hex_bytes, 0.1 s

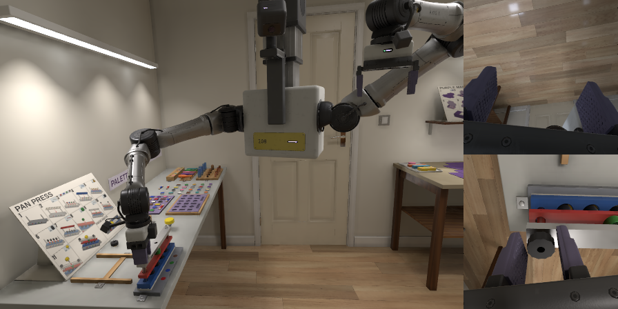R -289 431 700, 0 100 0, -12 0 99, 37. L 366 -14 631, 0 100 0, -90 0 44, 94. Base. Camera 1333, -1 19 98, 100 5 0

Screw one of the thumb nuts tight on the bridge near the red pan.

7FE80380380080057C9B4800800800800800800000800800800
